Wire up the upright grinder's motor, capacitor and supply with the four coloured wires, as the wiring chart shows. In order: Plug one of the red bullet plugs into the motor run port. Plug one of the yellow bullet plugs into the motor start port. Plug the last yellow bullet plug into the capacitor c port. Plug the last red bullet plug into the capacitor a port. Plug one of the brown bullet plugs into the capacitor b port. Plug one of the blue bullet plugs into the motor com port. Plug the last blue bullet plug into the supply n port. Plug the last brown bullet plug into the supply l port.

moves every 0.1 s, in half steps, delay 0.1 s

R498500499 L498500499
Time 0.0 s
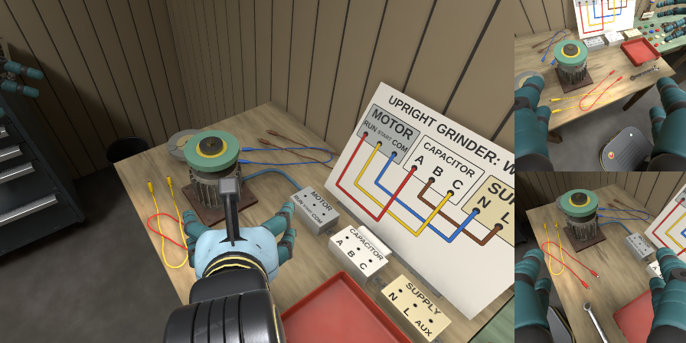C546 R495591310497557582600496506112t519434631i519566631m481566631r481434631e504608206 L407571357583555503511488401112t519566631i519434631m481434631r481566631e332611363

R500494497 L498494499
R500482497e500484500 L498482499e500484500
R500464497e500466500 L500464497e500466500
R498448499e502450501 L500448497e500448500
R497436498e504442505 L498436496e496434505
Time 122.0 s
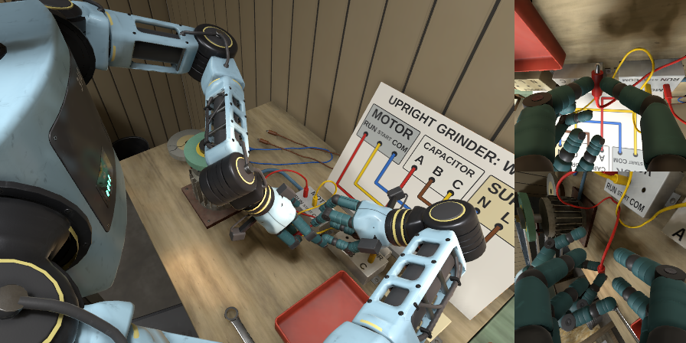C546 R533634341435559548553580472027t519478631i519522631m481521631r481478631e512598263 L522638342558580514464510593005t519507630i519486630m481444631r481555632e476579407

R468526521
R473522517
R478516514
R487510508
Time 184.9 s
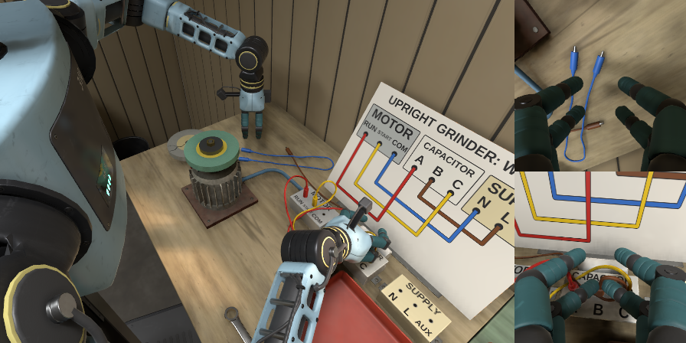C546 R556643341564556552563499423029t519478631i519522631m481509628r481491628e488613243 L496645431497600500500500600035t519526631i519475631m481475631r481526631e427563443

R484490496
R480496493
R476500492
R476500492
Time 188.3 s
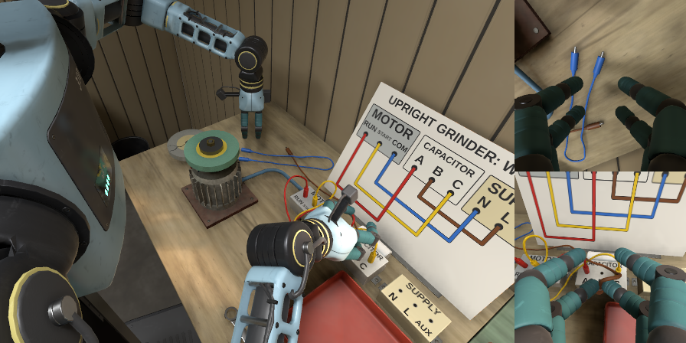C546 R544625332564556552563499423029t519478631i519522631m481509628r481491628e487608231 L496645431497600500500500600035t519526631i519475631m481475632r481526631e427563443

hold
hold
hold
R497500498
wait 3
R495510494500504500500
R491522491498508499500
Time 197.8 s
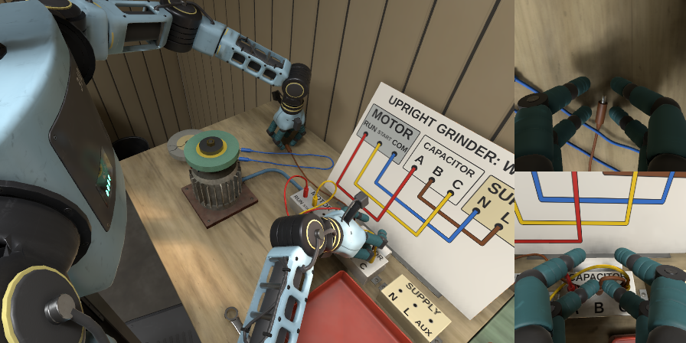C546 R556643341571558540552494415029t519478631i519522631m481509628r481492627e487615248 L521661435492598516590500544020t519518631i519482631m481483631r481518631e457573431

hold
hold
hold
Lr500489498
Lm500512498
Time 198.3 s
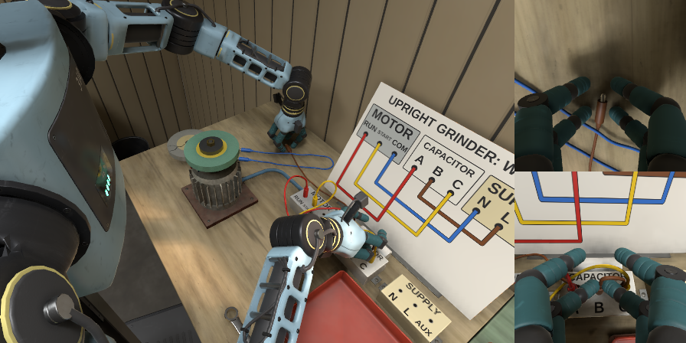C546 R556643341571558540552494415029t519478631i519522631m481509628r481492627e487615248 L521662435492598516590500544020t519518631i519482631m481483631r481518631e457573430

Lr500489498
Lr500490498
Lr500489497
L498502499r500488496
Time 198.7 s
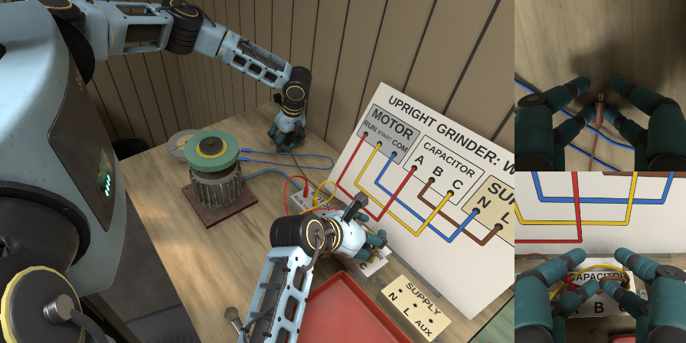C546 R556643341571558540552494415029t519478631i519522631m481509628r481492627e487615248 L521662435492598516590500544020t519518631i519482631m481488631r481510630e457573430

Lm500508497r500489496
hold
hold
L496498502
L494496508
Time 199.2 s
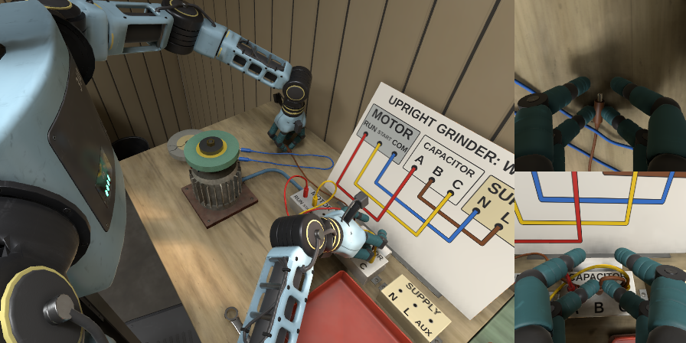C546 R556643341571558540552494415029t519478631i519522631m481509628r481492627e487615248 L521662435492599515590500544020t519518631i519482631m481487631r481509630e457573430

L490496517
L486496529
L482496539
L480498545
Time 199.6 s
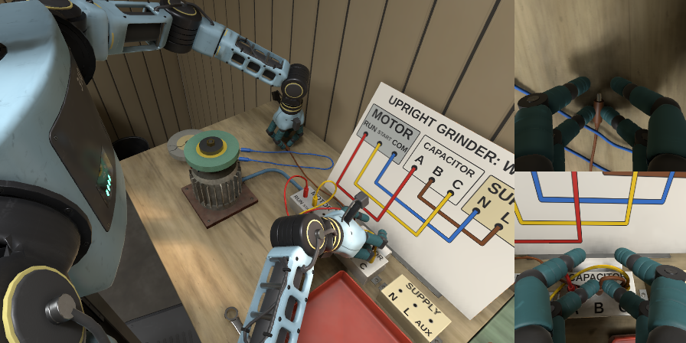C546 R556643341571558540552494415029t519478631i519522631m481509628r481492627e487615248 L520662439492598515590500544020t519518631i519482631m481487631r481507630e455573432

L480498545e491494509
L481500543r500492497
L484500536r500493497
L486500529
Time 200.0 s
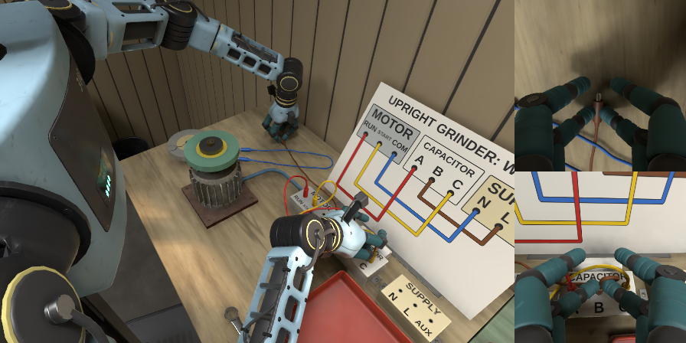C546 R556643341571558540552494415029t519478631i519522631m481509628r481492627e487615248 L517662446492599515590500544020t519518631i519482631m481487631r481507630e453572433

hold
hold
hold
hold
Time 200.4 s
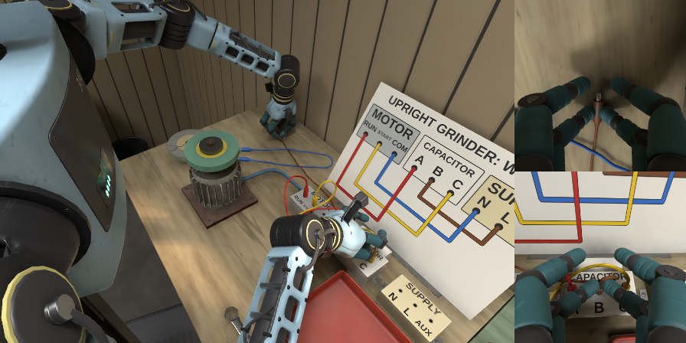C546 R556643341571558540552494415029t519478631i519522631m481509628r481492627e487615248 L516662449492598515590500544020t519518631i519482631m481487631r481507630e452572434

R500504497
R501508498
R501512498
R500516500
R501520498 L500500500
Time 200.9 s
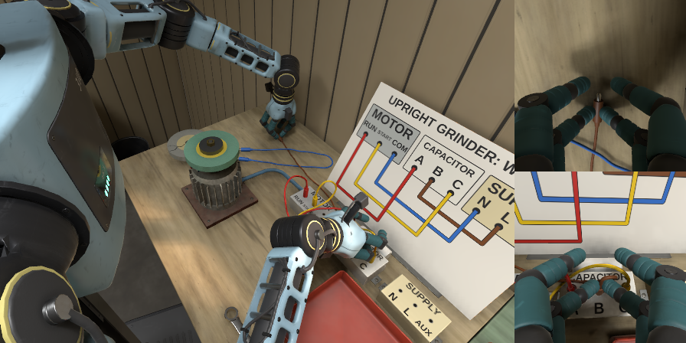C546 R556643341572557540552494415029t519478631i519522631m481509628r481492627e487615249 L516662449492598516590500544020t519518631i519482631m481487631r481507630e453572434

R501522498
hold
hold
hold
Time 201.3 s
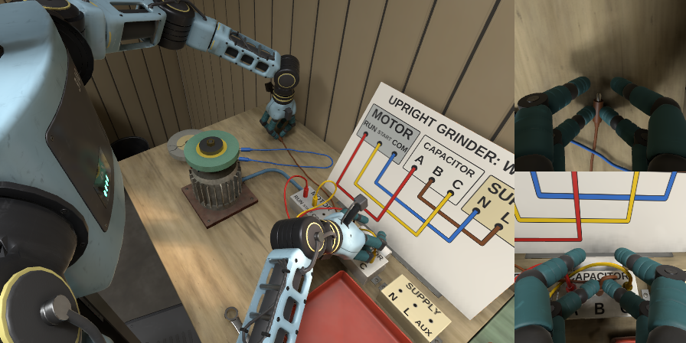C546 R556644341572557540552494415029t519478631i519522631m481509628r481492627e487615249 L516662449492598516590500544020t519518631i519482631m481487631r481507630e453572434

R501506498t500502500i500496499m500504502r500495503 Lm500504499r500497499
R501502498t500505499i500491498m500499501r500500502 L501496498m500499500r500501500
R501500498t500508498i500487496m500495499r500504500 L501482496t500502500i500498500m500498500r500502500
R498500496t500501500i500500501m500510502r500489503 L502462494500498500500t500505500i500495500m500496500r500504500
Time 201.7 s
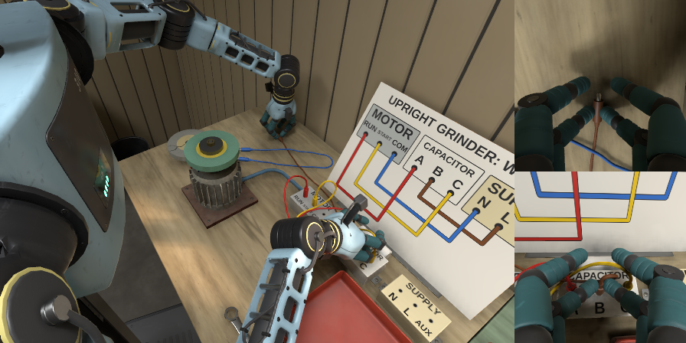C546 R556644341571558540552494415017t519482630i519515630m481510629r481491629e487615249 L516661449492598516590500544020t519518631i519482631m481486631r481508630e453572434

R484498488i500504501m500513503r500486503 L501434488500490497500t500508500i500492500m500488500r500515500
R466496478m500514503r500485503 L496416482498476496500t500505500i500495500m500489500r500516501
R447492467m500510502r500494501e475498462 L481416474496454492500i500497500
R438492463i500503501m500507501r500501500e471496455 L466428465494434488500
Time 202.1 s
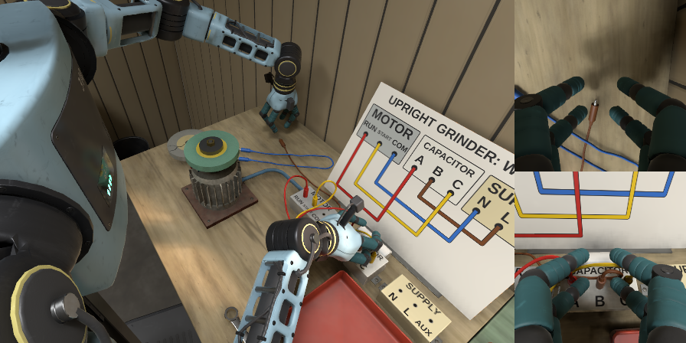C546 R552644339571558540552494415021t519481631i519518631m481523632r481478632e484616246 L516649447493599514584498555033t519525631i519476631m481476631r481522631e448566437

R441494465m500498500 L452446461494420488500r500503500
R453496473m500495499 L447460457491416489500
R472498485 L441476455490414490500i500499500
Ri500499500 L441488455489416492500e442488515
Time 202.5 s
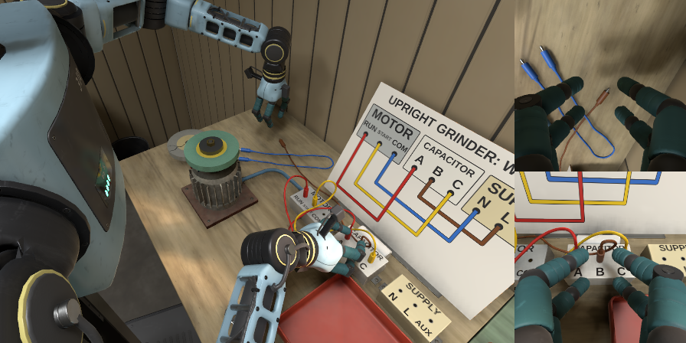C546 R543643334571558540552494415023t519481631i519520631m481521631r481480631e479615239 L507642440496600507550496587034t519525631i519475631m481474631r481525631e437563442

L443500459489422495500e450490511
L450510464491434496500
R500498497 L461520472494454498500
L474524479496474499500
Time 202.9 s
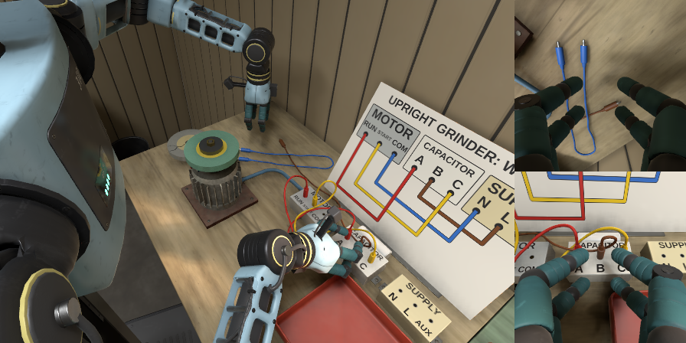C546 R543643334571558540552494415022t519481631i519519631m481520631r481480631e479615239 L499643434498600501512499599035t519525631i519474631m481474631r481525631e429562443

L485518487497488500500
hold
hold
hold
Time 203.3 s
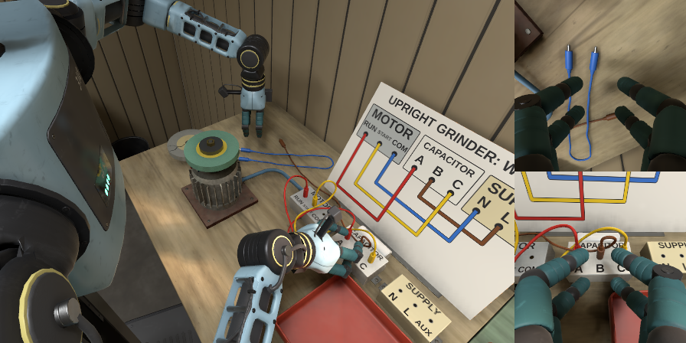C546 R543643334571558540552494415022t519481631i519519631m481520631r481480631e479615239 L497645432498600500507500600035t519525631i519474631m481474631r481525631e428563443

Lt500492500i500507500m500508500r500492500
Li500509501m500509501r500491501
Li500508500m500509500r500491500
Lm500510499r500490499
Lm500511499r500489499
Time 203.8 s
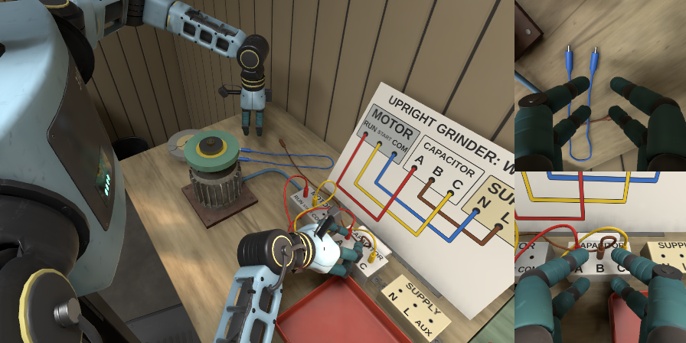C546 R543643334571558540552494415022t519481631i519519631m481520631r481480631e479615239 L497645432497600500507500600019t519517631i519483631m481484632r481515631e428563443

Lm500510499r500491499
Lm500506499
hold
hold
L496508495500506500500
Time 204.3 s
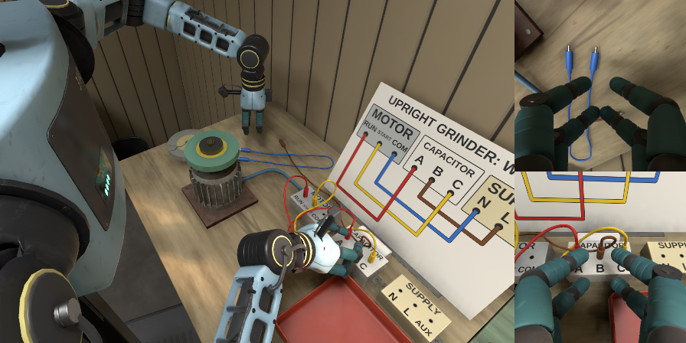C546 R543643334571558540552494415022t519481631i519519631m481520631r481480631e479615239 L497645432497600500507500600018t519517631i519483631m481493631r481507631e428563443

L493520490500514500500
L491538486502522501500
L491550486502526501500
L492558487501520498500
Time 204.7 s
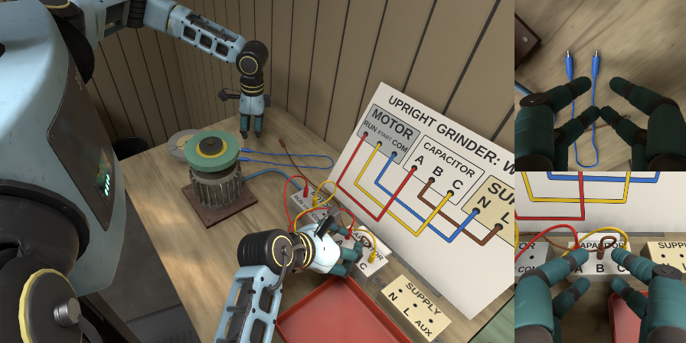C546 R543643334571558540552494415022t519481631i519519631m481520631r481480631e479615239 L496651431497600500517500599018t519517631i519483631m481493631r481507631e429564443

L494560488501512498500
L494554491
L495544494500502500500
L498532496
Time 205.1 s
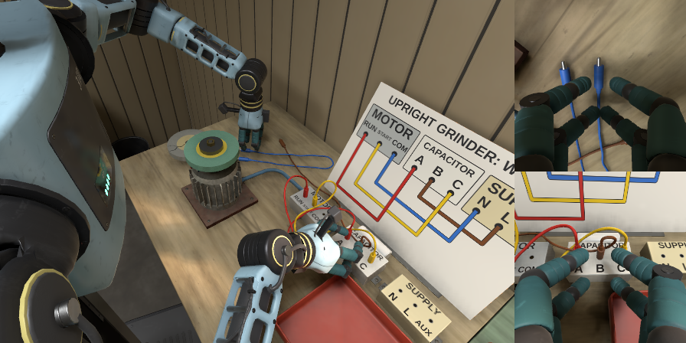C546 R543643334571558540552494415022t519481631i519519631m481520631r481480631e479615239 L496660429497600501522500597018t519517631i519483631m481493631r481507631e432568442

L497520498
L500510497
hold
hold
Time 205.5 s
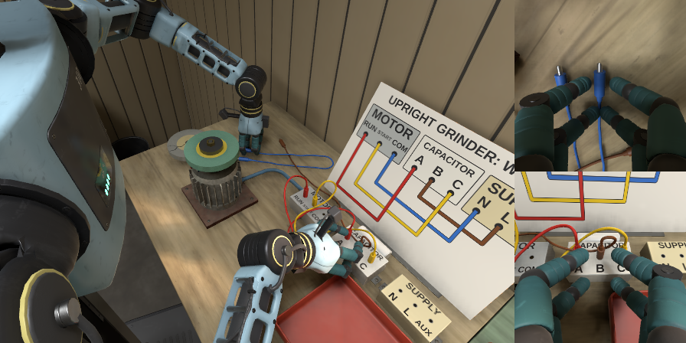C546 R543643334571558540552494415022t519481631i519519631m481520631r481480631e479615239 L496663429497600500523500597018t519517631i519483631m481493630r481507631e432569441

hold
L498502499500500497500
L498504499501500496500
Lr500498499
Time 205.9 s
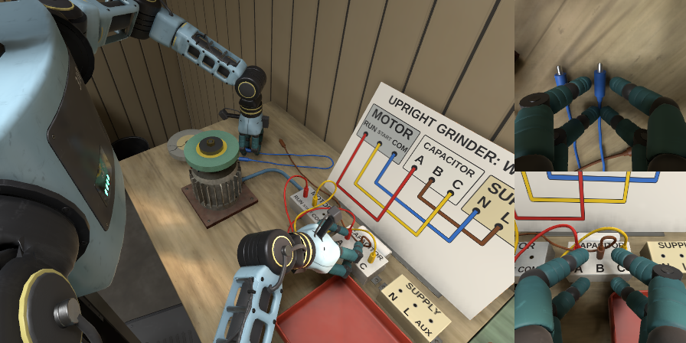C546 R543643334571558540552494415022t519481631i519519631m481520631r481480631e479615239 L496663429498600500523500597018t519517631i519483631m481493630r481507630e432569442

L498504499500500497500m500502499
Lm500503499r500497498
Li500499501m500501500r500498499
Lt500499501r500499500
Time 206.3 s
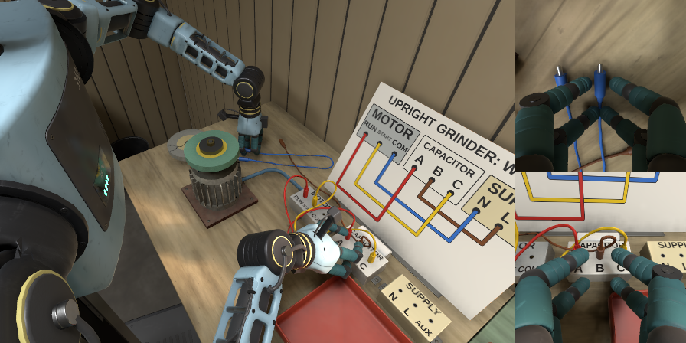C546 R543643334571558540552494415022t519481631i519519631m481520631r481480631e479615239 L495663429499600500523500597017t519517631i519484631m481493630r481507630e431569442

Li500499502
Lt500484499i500511499
Li500511498
Lt500483497
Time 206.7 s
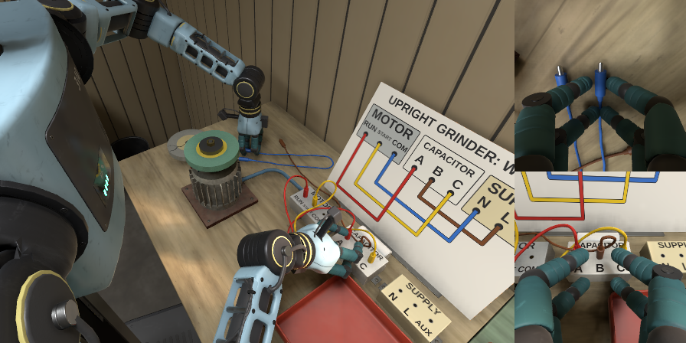C546 R543643334571558540552494415022t519481631i519519631m481520631r481480631e479615239 L496663429499600500523500597007t519509632i519486632m481493631r481507631e431569442

Lt500480493
Lt500478488
Lt500478485
Lt500483488
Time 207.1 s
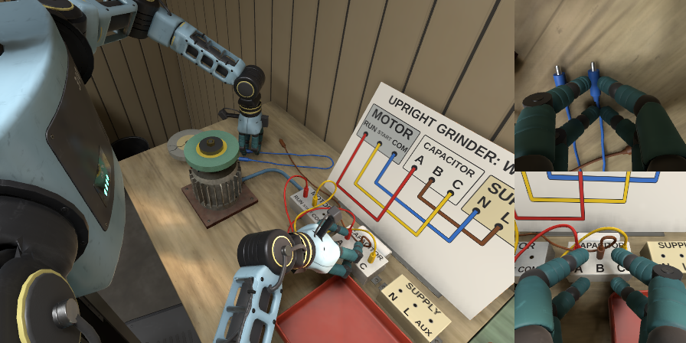C546 R543643334571558540552494415022t519481631i519519631m481520631r481480631e479615239 L496663429499600500523500597004t519502630i519482632m481492631r481507630e431569442

Lt500487489
Lt500494492
Lt500498496
hold
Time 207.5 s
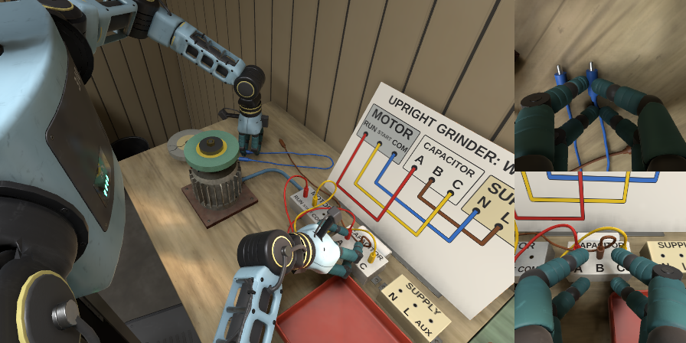C546 R543643334571558540552494415022t519481631i519519631m481520631r481480631e479615239 L496663429499600500523500597002t519499624i519482633m481492631r481507630e432569442

hold
Lt500506507
Lt499504507
Lt500512507i500504498
